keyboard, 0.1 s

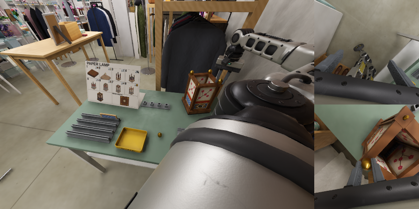R 352 318 506, 0 100 0, -85 0 53, 23. L -410 242 -259, 0 100 0, -20 0 98, 110. Base. Head -50 45. Camera 573, 0 71 71, 100 0 0

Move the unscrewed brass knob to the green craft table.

R> q11 x23
